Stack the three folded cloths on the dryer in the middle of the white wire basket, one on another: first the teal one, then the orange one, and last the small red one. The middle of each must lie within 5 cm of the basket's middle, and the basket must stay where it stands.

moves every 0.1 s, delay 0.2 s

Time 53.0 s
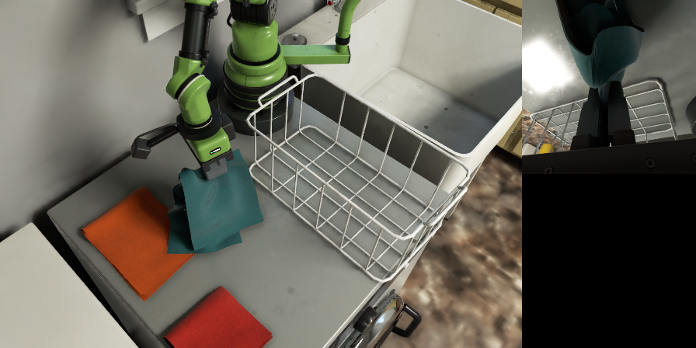C552 R484656369512599496452509587005

R522449473496499499500
R517456477496500500500
R512466483497500500500
R507479489
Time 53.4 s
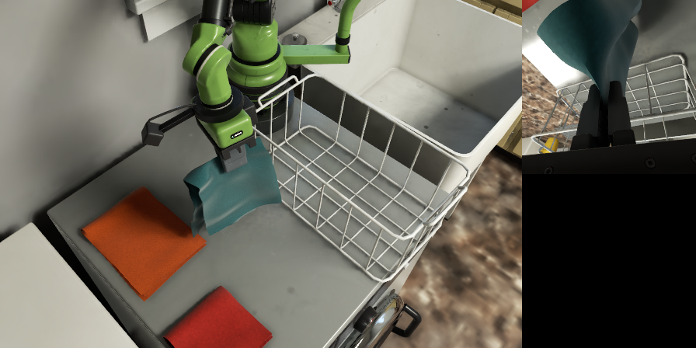C552 R493638360513599492451513586005

R503490495
hold
hold
hold
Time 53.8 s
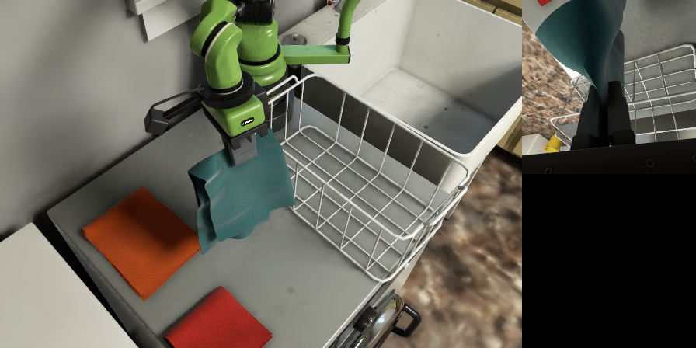C552 R496629355513599490451516586005

hold
hold
hold
hold
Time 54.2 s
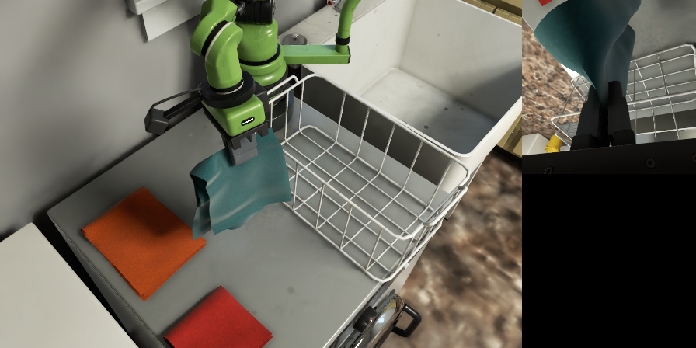C552 R496629355513599490451516586005

hold
hold
hold
hold
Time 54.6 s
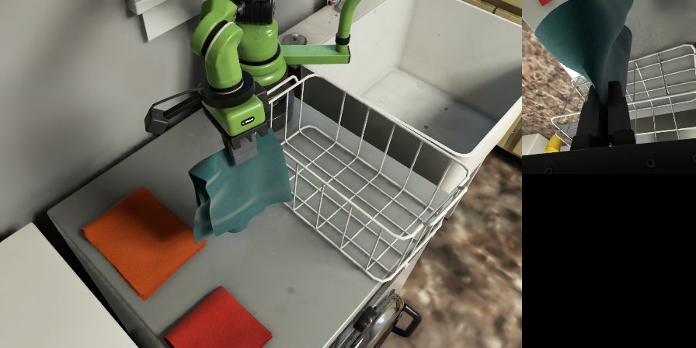C552 R496629355513599490451516586005

hold
hold
hold
hold
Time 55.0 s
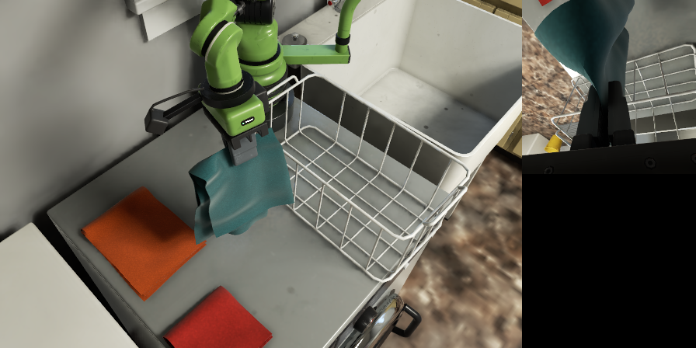C552 R496629355513599490451516586005

hold
hold
hold
hold
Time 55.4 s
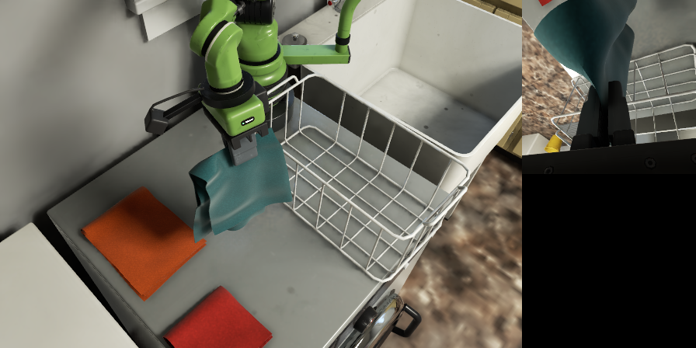C552 R496629355513599490451516586005

hold
hold
hold
hold
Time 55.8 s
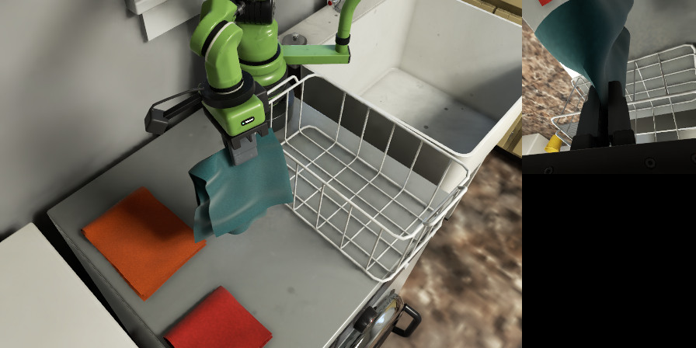C552 R496629355513599490451516586005

hold
hold
hold
hold
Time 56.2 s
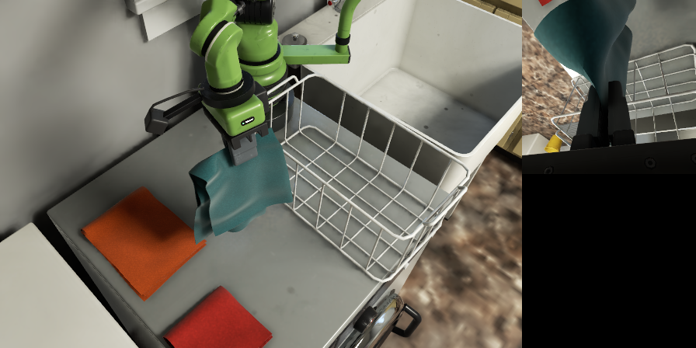C552 R496629355513599490451516586005

hold
hold
hold
hold
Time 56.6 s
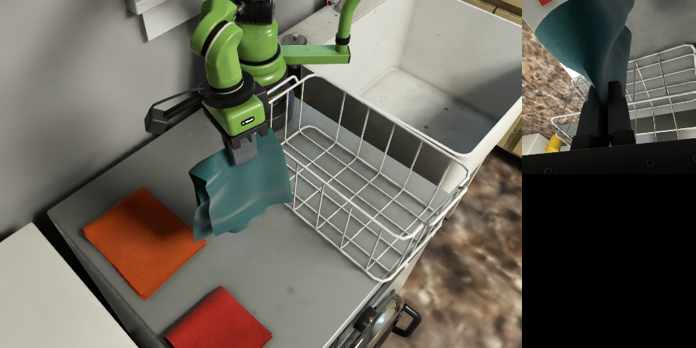C552 R496629355513599490451516586005

hold
hold
hold
hold
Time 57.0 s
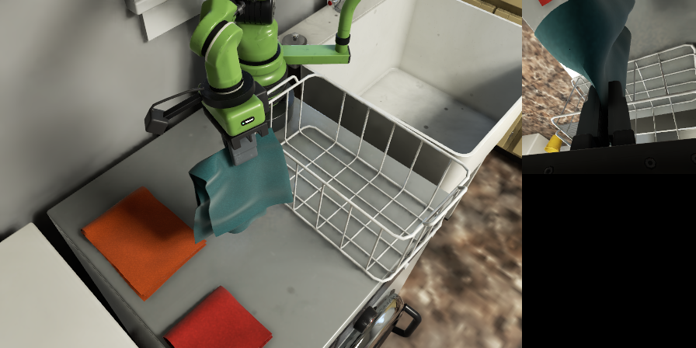C552 R496629355513599490451516586005

R503489494498500500500
R506477488497500500500
R510461482496500500500
R513451478495500499500
R515444477493500499500
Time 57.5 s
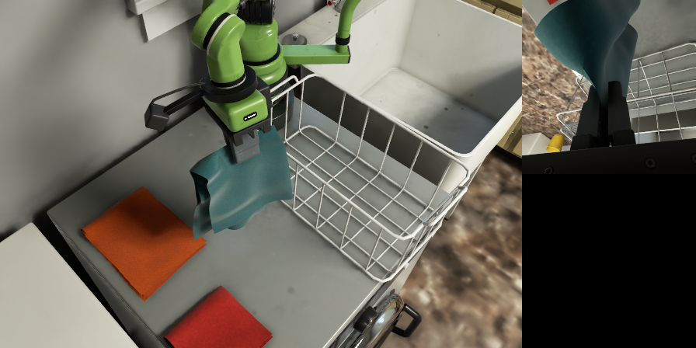C552 R497625353513598488451517585005

R517442479492500498500
R519445485491499498500
R523450490490499498500
R528454496491499498500
